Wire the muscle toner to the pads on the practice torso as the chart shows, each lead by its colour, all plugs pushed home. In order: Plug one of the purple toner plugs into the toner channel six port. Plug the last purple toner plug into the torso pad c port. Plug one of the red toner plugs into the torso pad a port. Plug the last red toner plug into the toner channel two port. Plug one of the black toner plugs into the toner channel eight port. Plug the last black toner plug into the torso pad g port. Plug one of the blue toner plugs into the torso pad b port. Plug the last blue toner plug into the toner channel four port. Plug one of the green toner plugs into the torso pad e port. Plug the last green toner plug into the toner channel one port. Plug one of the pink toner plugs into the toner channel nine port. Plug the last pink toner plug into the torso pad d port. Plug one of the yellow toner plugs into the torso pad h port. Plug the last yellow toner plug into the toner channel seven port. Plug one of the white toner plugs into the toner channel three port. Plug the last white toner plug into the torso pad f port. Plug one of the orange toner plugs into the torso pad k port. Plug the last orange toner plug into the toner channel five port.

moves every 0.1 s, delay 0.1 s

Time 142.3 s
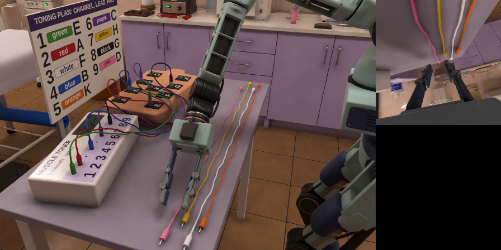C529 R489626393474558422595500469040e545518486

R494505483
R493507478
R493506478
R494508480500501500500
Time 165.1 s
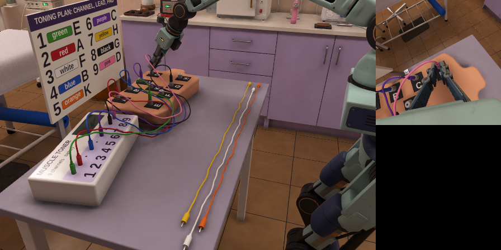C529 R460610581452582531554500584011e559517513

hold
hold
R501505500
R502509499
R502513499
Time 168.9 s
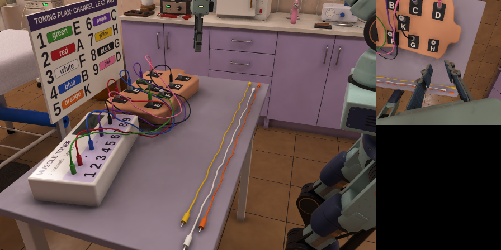C529 R508587573498600501488499599040e576501519

R529504498503485487500
R528505498503485487500
R526507498504485487500
R526509499505485487500
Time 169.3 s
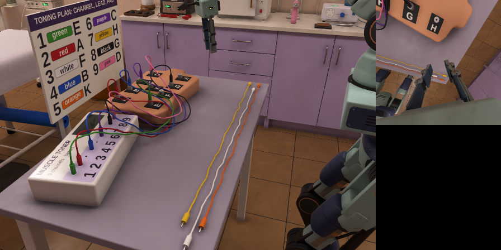C529 R520589572516598506466500594040e576498516

R524511499506486488500
R522514499506486489500
R522517499507485489500
R521518499508485489500
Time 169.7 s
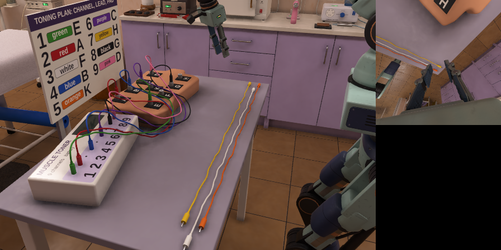C529 R531594571531593519447500585040e575494512

R521519499508485490500
R520521499508485491500
R520522499509485491500
R520523499510485491500e490500489
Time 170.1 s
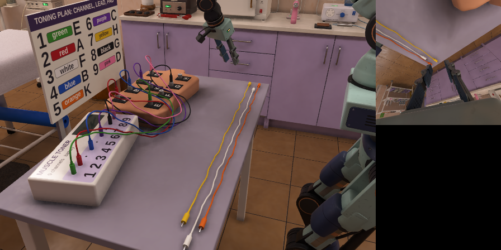C529 R540602571537585538429500570040e573492507

R520523499510485492500
R520523499511486493500
R520523499511486494500
R520523498511486494500
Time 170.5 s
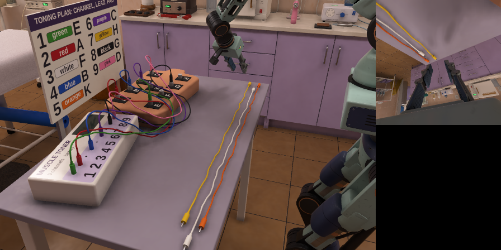C529 R549613571537572558415500553040e567493501

R518523499510487495500
R514522499508490496500
R510517499505493498500
R506510499503496499500
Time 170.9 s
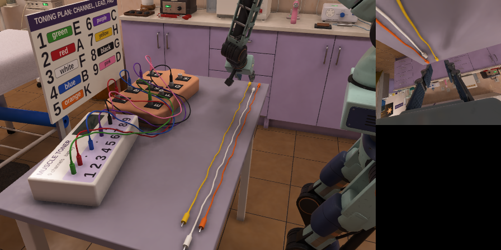C529 R556623571529560574407500537040e558499495

R503505499502498499500
R501502500
hold
hold
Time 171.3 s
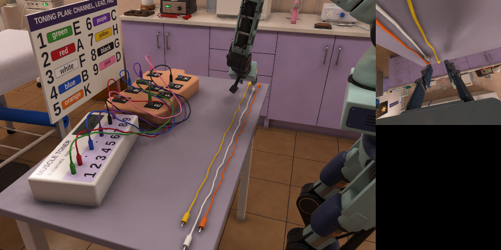C529 R558625570527557578405500533040e556502494

hold
R504504511500500500479
R508507522
R510509528
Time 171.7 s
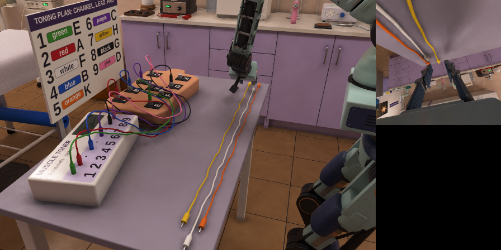C529 R559626572527557577405500533039e556503495

R509510526
R507513517500501501500
R504514508
R501509502500500500500
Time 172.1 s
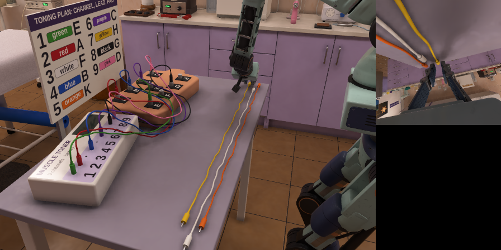C529 R563631583528557577406500534019e556508501

hold
hold
R500503500499499500491
R500503501499499500491
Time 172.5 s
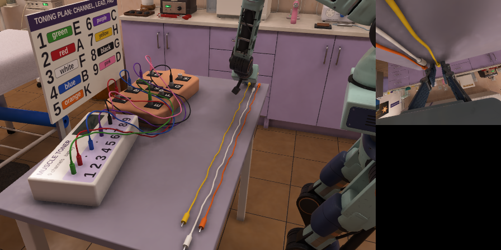C529 R563632583528557577406500534019e555510502

R500503501500500500491
hold
hold
hold
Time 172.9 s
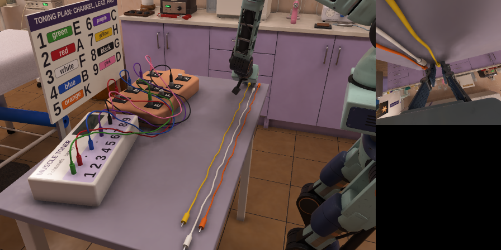C529 R563632583528557578406500534015e555510502

R500503500499500501494
R500503500499500501494
R499503500499500500494
hold
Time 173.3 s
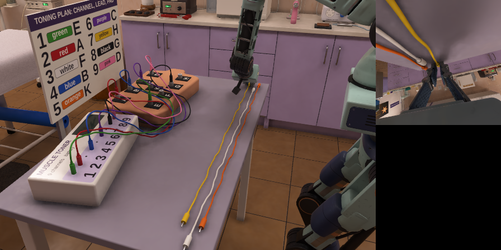C529 R563632583528557578406500534010e555510502

hold
hold
R497494499497501501500
R493485499495504502500
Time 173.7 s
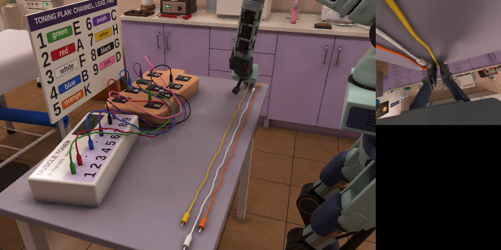C529 R563632583528557577406500534010e555510502

R490476500493508503500
R487474500491510504500
R485474500490512505500
R484473500489513506500
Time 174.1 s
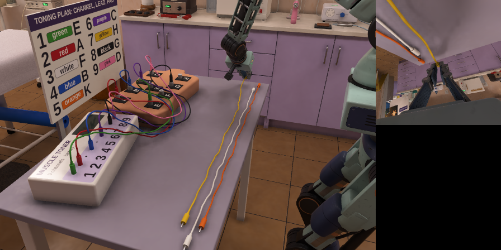C529 R558622583533567566411500545010e562501503

R483473500488514507500
R483473500489514508500
R483474500489514508500
R484474499489513509500
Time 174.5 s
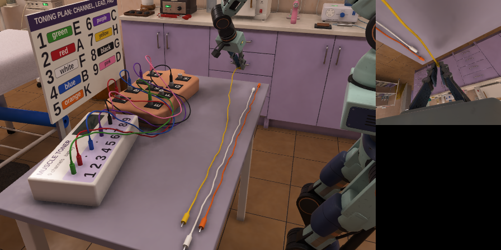C529 R551611583537580547422499562010e572494509

R485474499490514509500
R485474499491514509500
R484475499491514510500
R485475498492514511500
